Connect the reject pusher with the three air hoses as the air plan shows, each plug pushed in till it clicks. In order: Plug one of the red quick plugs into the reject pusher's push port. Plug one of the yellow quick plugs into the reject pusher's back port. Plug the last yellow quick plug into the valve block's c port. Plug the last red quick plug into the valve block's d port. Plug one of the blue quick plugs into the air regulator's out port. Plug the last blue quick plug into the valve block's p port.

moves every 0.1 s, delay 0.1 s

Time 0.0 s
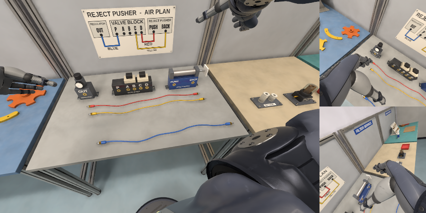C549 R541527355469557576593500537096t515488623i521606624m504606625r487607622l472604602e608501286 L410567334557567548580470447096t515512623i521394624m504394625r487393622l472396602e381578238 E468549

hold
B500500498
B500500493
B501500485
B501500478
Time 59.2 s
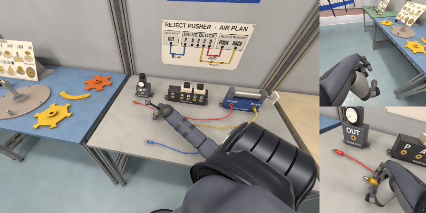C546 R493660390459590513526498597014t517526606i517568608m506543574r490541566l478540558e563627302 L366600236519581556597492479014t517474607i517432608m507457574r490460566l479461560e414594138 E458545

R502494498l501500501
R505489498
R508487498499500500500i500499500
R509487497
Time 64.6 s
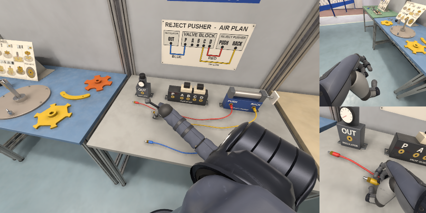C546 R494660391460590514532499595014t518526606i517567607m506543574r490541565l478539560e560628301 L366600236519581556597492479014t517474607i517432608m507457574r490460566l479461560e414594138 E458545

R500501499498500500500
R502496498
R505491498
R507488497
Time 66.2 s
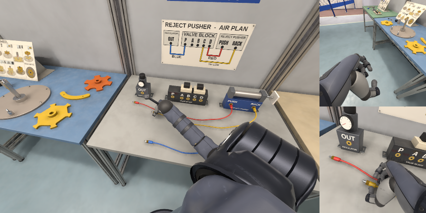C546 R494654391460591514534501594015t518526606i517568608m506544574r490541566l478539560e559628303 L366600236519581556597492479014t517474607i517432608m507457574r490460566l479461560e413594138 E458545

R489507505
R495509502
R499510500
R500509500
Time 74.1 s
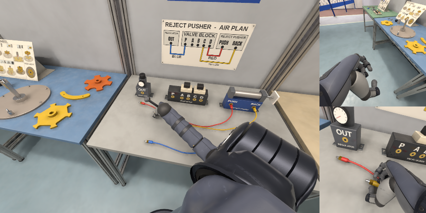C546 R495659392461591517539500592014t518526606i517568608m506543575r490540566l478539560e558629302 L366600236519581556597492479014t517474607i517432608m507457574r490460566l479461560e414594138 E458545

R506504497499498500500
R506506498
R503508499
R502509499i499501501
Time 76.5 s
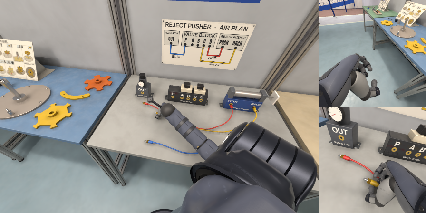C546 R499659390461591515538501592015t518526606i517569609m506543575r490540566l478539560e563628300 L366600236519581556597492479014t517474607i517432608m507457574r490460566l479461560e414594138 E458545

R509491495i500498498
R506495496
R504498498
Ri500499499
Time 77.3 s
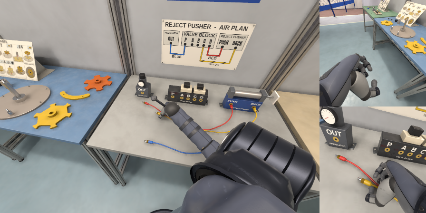C546 R504655387461591515540502592015t517526606i517568608m506543575r490540566l478539560e566628298 L366600236519581556597492479014t517474607i517432608m507457574r490460566l479461560e413594137 E458545

R485498507501503500500
R483499508501503500500
R487502506501502499500
R494506502
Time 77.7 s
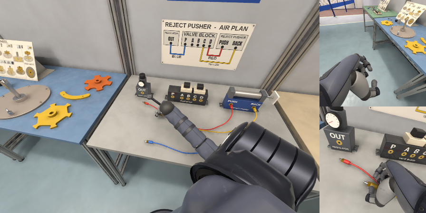C546 R498654390462591517543501590015t517526606i517568608m506543575r490540566l478539560e560629301 L366600236519581556597492479014t517474607i517432608m507457574r490460566l479461560e414594137 E458545

R498509500
R500510500
R500509500
R501506500
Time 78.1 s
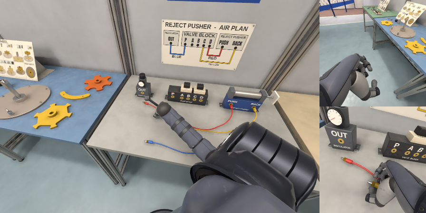C546 R496658391462591518544500590015t517526606i517568608m506543575r490540566l478539560e558629301 L366600236519581556597492479014t517474607i517432608m507457574r490460566l479461560e413594138 E458545

R503503498
R507501496
R509501496500501500500
R509502496
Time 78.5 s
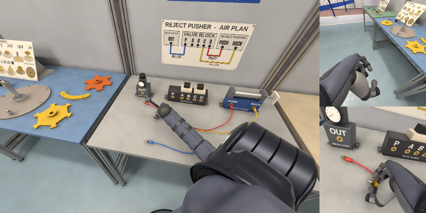C546 R498659390462591518544500590014t517526606i517568608m506543575r490540566l478539560e559629300 L366600236519581556597492479014t517474607i517432608m507457574r490460566l479461560e414594138 E458545

R505504497
R502505499
R501506500
hold
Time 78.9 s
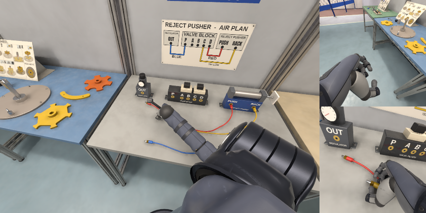C545 R500659390463591519545499590014t517526606i517567607m506543575r490540566l478539560e561630298 L366600236519581556597492479014t517474607i517432608m507457574r490460566l479461560e414594138 E458545

hold
R501503499
R501501499
R503502497499502501500i499501502
R505503494499505501500
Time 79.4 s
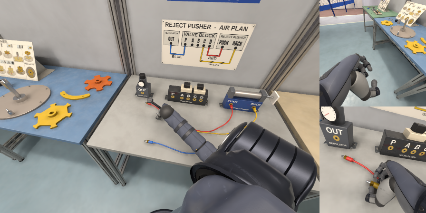C546 R500659390463591519545499590014t517526606i517567607m506543575r490540566l478539560e561630298 L366600236519581556597492479014t517474607i517432608m507457574r490460566l479461560e414594138 E458545

R506504492498506501500
R505505493498505501500
R503507496i500501501e501501497
R502509498499502500500e502500499
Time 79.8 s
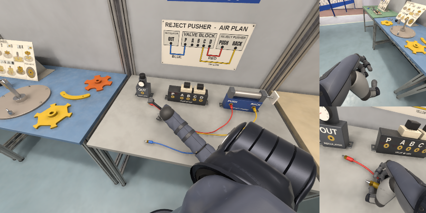C545 R502659388463590521550500586014t517526606i517567608m506543575r490540566l478539560e560631296 L366600236519581556597492479014t517474607i517432608m507457574r490460566l479461560e414594138 E458545

Ri499501501e500500499
R501509498
Ri498502502
hold
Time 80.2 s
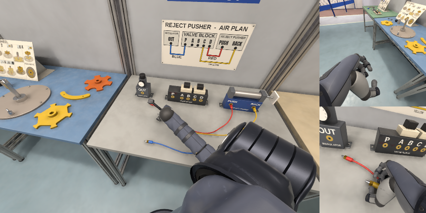C545 R502659388463590523552499586014t517526606i518567607m506543575r490540566l478539560e561631296 L366600236519581556597492479014t517474607i517432608m507457574r490460566l479461560e414594138 E458545

hold
R501506498i498502503
R502505498
R503506496497502500500
R504507494497504500500i498502502
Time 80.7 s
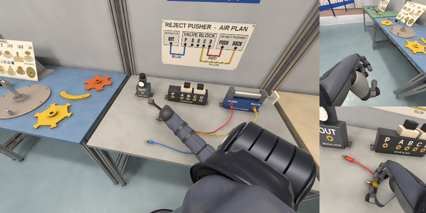C545 R502659387464590522552500586014t517526606i517567608m506543575r490540566l478539560e561631295 L366600236519581556597492479014t517474607i517432608m507457574r490460566l479461560e414594138 E458545

R504508492497504500500
R505509492497504500500
R504511495i498501501
R502513497
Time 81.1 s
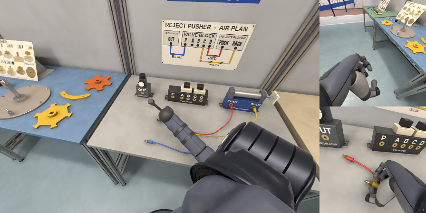C545 R504659385465591523556500583015t517526606i517568608m506543575r490540566l478539560e560631294 L366600236519581556597492479014t517474607i517432608m507457574r490460566l479461560e414594138 E458545

Ri498501501
R502513497i498501502
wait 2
R502509497i498501503
R502506496
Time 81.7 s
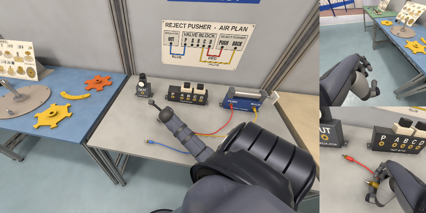C545 R504659386465591524556500583014t517526606i517568607m506543575r490540566l478539560e560631294 L366600236519580556597492479014t517474607i517432608m507457574r490460566l479461560e414594138 E458545

R504501494
R507497492498502501500
R509493490
R510490490499502501500i499499500
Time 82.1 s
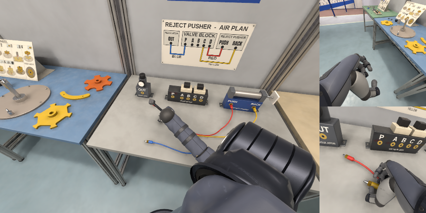C546 R505658383466591522557501582015t517526606i517569609m506543575r490540566l478539560e561631292 L366600236519581556597492479014t517474607i517432608m507457574r490460566l479461560e414594137 E458545

R508492491i500499498
R506495493500501500500
R504498496
hold
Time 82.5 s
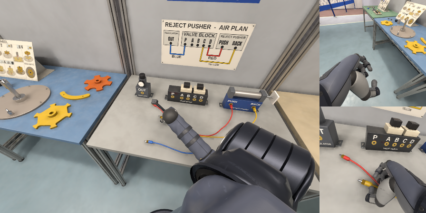C546 R509655379465591523558502581015t517526606i517568608m506543575r490540566l478539560e563631289 L366600236519581556597492479014t517474607i517432608m507457574r490460566l479461560e413594138 E458545

hold
R497502501
R494503502501499500500
R493506503502499500500
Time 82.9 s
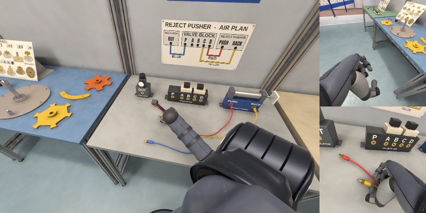C546 R508656379465591523558502581015t517526606i517568608m506543575r490540566l478539560e563631289 L366600236519581556597492479014t517474607i517432608m507457574r490460566l479461560e413594138 E458545

R493508503e498500502
R495509503
R497509502
R498507501
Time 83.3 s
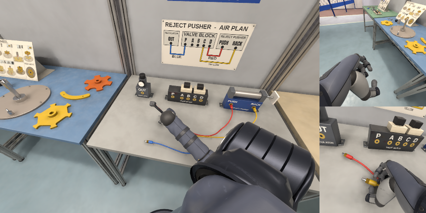C546 R506659380465591524558501582015t517526606i517568608m506543575r490540566l478539560e562632289 L366600236519581556597492479014t517474607i517432608m507457574r490460566l479461560e414594138 E458545

R499506500
hold
Ri500500501
hold
hold
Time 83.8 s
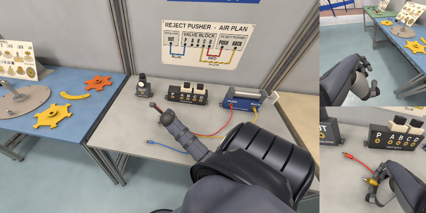C545 R506660381465591525558500581014t517526606i517568607m506543575r490540566l478539560e561632289 L366600236519581556597492479014t517474607i517432608m507457574r490460566l479461560e414594138 E458545

R499505500t500504500i500497501
R499506500t500505500i500496501
hold
R499506499i500496501
Rt500502500i500501500
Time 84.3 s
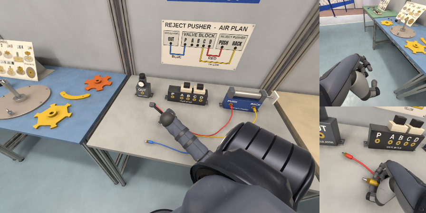C545 R506660381466590525558500581010t517530606i518565607m506543575r490540566l478539560e561632289 L366600236519581556597492479014t517474607i517432608m507457574r490460566l479461560e413594138 E458545

hold
Rt500502500
Rt500502500
Rt500502500i499502501
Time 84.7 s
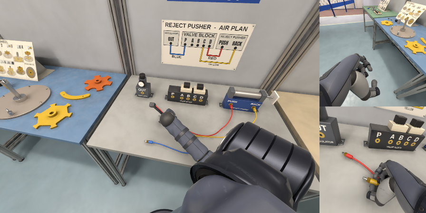C545 R506660381466590525558500581007t517532606i518566606m506543575r490540566l478539560e561632289 L366600236519581556597492479014t517474607i517432608m507457574r490460566l479461560e414594138 E458545

hold
Rt500502498i500497500m500500499r500500499l501500499
Rt501509495i501491497m500500497r500500497l501500497
R500501501500500500500t502515491i503484493
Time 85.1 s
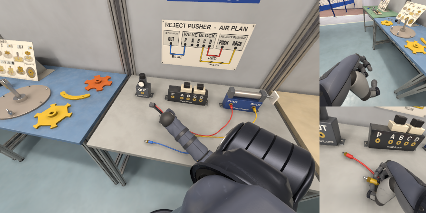C545 R506660381466590525558500581006t518534606i518566606m506544575r490540566l478539560e561632289 L366600236519581556597492479014t517474607i517432608m507457574r490460566l479461560e414594138 E458545

Rt502515492i503485494m500500497r500500497l501500497
Rt502513493m500500497r500500497l501500498
Rt502514492i502486494m500500497r500500497l500500498
Rt502515491i502484493m500500497r500500497l500500498
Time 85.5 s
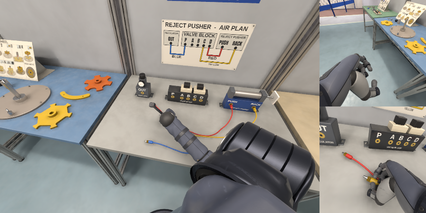C546 R506660381466590525558499581001t518537605i519563606m506544571r490540562l479539556e561632289 L366600236519581556597492479014t517474607i517432608m507457574r490460566l479461560e414594138 E458545

R500502500t501516491i502484492m500500497r500500497l500500498
Rt502516491m500500497l500501498
R500500501500500500500i500483491m500500497r500501498l500501498
Rt502517489i496484491m500500497r500501498l500501498
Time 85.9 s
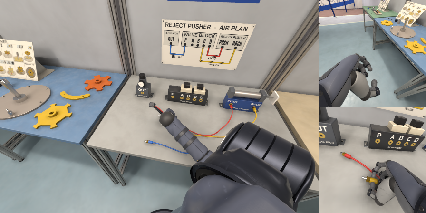C545 R505660381466590525558499581000t518538605i525562607m506544567r490540559l479540553e561632289 L366600236519581556597492479014t517474607i517432608m507457574r490460566l479461560e414594138 E458545

hold
Rm500501498r499501499l500501499
Rl500501499
R500500500m500501499r499501499
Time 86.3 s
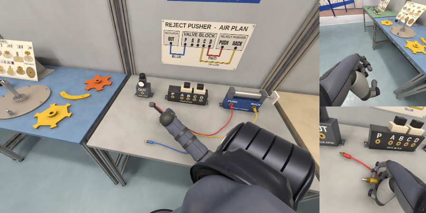C546 R505659381466590525558499581000t516538606i524561607m506544564r490541557l478541552e561632289 L366600236519581556597492479014t517474607i517432608m507457574r490460566l479461560e414594138 E458545

Rr500502499
Rt505517488
hold
Rt504513491i497486492
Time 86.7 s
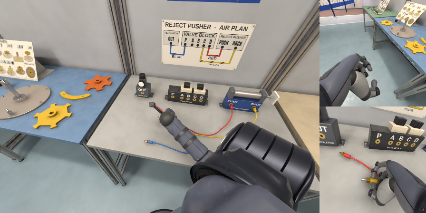C546 R505659381466590525558499581000t516538606i524561607m506545563r490543556l478542551e561632289 L366600236519581556597492479014t517474607i517432608m507457574r490460566l479461560e414594138 E458545

Rt501505497i498496498
Rt499499500i499501500r500499500
Rt500498500i499503501
Rt501496501i501504500
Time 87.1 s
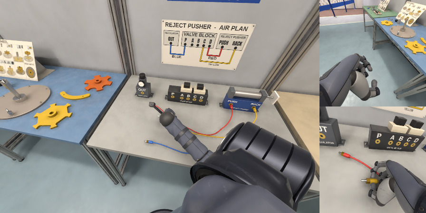C546 R505659381466590525558499581001t515537606i524561607m506545563r490543556l478542551e561632289 L366600236519581556597492479014t517474607i517432608m507457574r490460566l479461560e414594138 E458545

Rt500495501i501504500
Rt501492500i498505501m500499505r500499504l500499504
Ri495503501m500499506l500499503
Ri494502501m500500507r500499507l501498506
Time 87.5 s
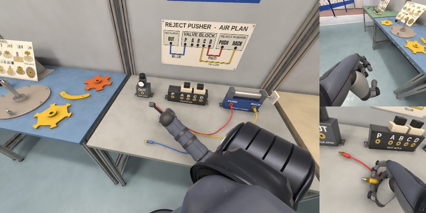C546 R505659381466590525558499581009t516531607i525565607m506544564r490542557l478541552e561632289 L366600236519581556597492479014t517474607i517432608m507457574r490460566l479461560e414594138 E458545

Rt501498500m500500506l500499503
Ri497500500m500500505l500500503
Ri498500500r500500502l500500502
Rm500500502r500500502
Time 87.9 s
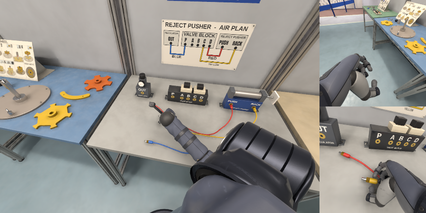C546 R505659381466590525558499581013t517527606i519567608m506544571r490541563l478540557e561632289 L366600236519581556597492479014t517474607i517432608m507457574r490460566l479461560e414594138 E458545

R500501499
R501501498499500500500r500500502l501500501
R503496497
R505490496499500500500
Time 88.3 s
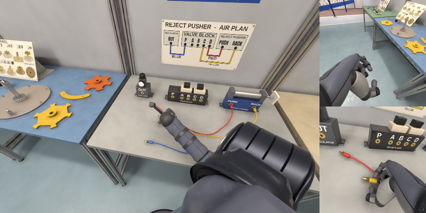C546 R505660381466591525558500582014t517527606i518567608m506544574r490541565l478540559e561632289 L366600236519581556597492479014t517474607i517432608m507457574r490460566l479461560e414594138 E458545

R506487495
R508487494
R507491495
R506495496
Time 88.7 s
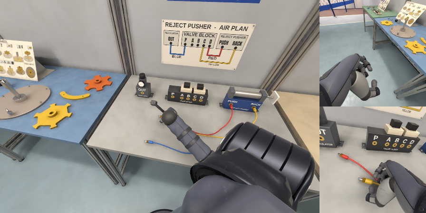C546 R508655378466591524558500582014t517527606i518567608m506544574r490541566l479540559e563631288 L366600236519581556597492479014t517474607i517432608m507457574r490460566l479461560e414594138 E458545

R503497498
R501499499
hold
hold
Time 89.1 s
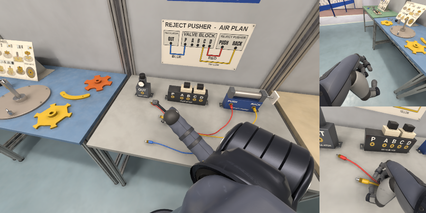C546 R510653377466591524558500581014t517527606i518567608m506544574r490541566l479540559e565631287 L366600236519581556597492479014t517474607i517432608m507457574r490460566l479461560e414594138 E458545

R498502503500498500500
R496504505500496500500
R494506508500494500500
R493508509500494500500
R494509507500495500500
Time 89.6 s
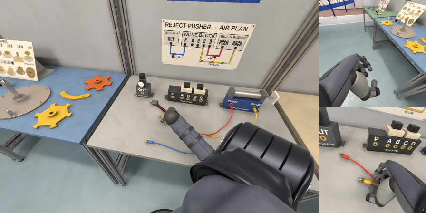C546 R508655379464591522553500585014t517527606i518567608m506544574r490541566l479540559e565631289 L366600236519581556597492479014t517474607i517432608m507457574r490460566l479461560e414594138 E458545

R495509505
R497509503
R498508501500499500500
R498506500
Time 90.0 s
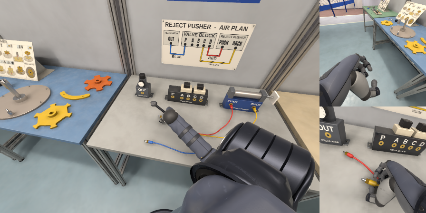C546 R506659382464591521550500587014t517527606i518567608m506544574r490541566l479540559e564631290 L366600236519581556597492479014t517474607i517432608m507457574r490460566l479461560e414594138 E458545

R499504500e502499501
R499504500e502499501
Ri499500500
hold
